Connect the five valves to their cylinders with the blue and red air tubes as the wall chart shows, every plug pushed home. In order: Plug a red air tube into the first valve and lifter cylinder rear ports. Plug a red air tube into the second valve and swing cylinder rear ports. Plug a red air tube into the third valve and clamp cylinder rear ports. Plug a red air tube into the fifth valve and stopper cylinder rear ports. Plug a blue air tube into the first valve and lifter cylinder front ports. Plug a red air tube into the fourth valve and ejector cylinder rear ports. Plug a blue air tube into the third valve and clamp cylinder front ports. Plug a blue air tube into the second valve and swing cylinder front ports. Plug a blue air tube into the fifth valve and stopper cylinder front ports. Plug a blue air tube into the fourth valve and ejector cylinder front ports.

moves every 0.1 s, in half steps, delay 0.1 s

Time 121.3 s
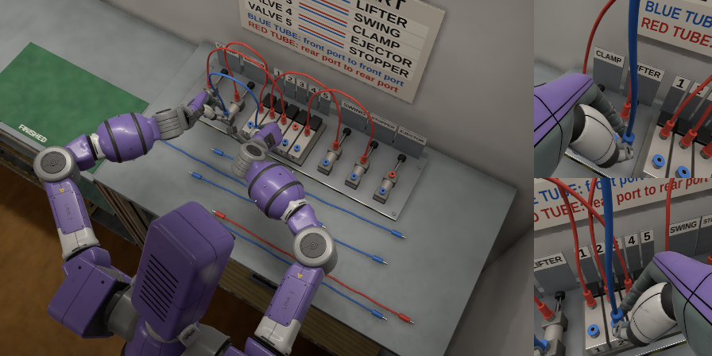C564 R485838456465575556587503550000t512536624i516558627m507545563r489543555e518797352 L461838470567574507515496401001t512464624i516441626m507455563r489457556e368795403

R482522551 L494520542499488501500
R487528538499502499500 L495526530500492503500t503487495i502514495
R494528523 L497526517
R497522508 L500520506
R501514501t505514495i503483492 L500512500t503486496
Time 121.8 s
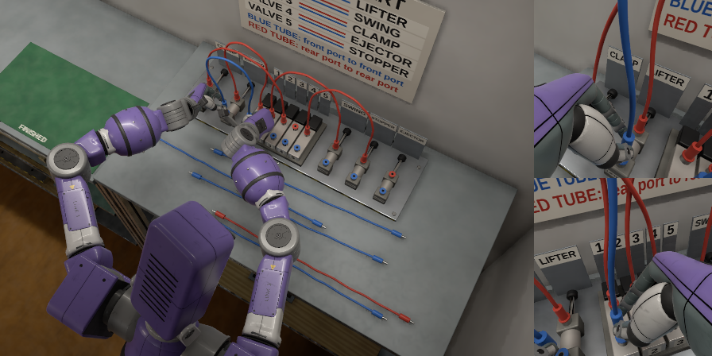C564 R480843468467577555587503548000t512543622i518550624m507545563r489543555e500803359 L459843480565575513524496403001t512464624i516442626m507455563r489457556e374796406

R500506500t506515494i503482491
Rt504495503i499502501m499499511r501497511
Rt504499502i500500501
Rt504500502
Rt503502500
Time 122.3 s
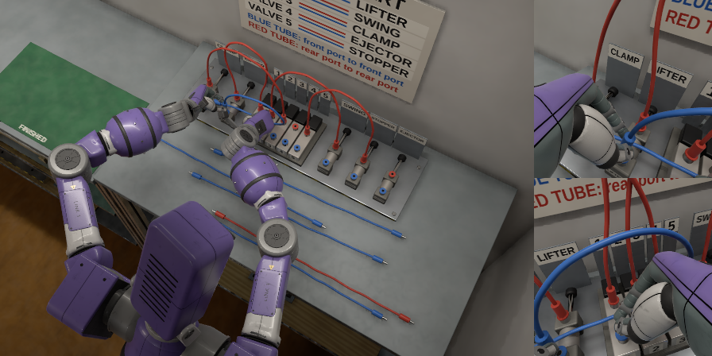C564 R480845469467577555588503548000t512540624i517552625m506543571r490540563e499804359 L459844480565575513524496403001t512465624i516442626m507455563r489457556e374797406

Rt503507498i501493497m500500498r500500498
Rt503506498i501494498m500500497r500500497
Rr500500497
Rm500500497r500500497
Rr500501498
